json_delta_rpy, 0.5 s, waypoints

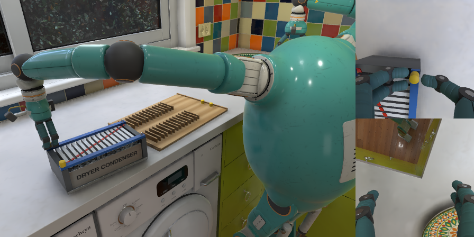R 311 -348 201, 1 1 -100, 84 54 1, 126, tips 0 -75 146, 12 74 147, -12 74 147. L 294 736 97, -7 1 -100, 99 13 -7, 19, tips 0 19 130, 12 -17 131, -12 -18 131. Base. Camera -514 767 525, 77 -46 -45, -52 -85 -3

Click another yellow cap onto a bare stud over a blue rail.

{"right": {"position": {"x": 0.1, "y": -0.1, "z": -0.1}, "rotation": {"roll": 0.0, "pitch": 0.1, "yaw": 0.1}}, "left": {"position": {"x": 1.0, "y": -2.0, "z": 27.2}, "rotation": {"roll": -0.4, "pitch": -2.9, "yaw": 0.0}, "grip": 0.19, "thumb": {"thumb_x": 0.0, "thumb_y": 2.9, "thumb_z": 0.0}, "index": {"index_x": 0.0, "index_y": -2.9, "index_z": -0.2}, "middle": {"middle_x": 0.0, "middle_y": -2.5, "middle_z": -0.1}}}
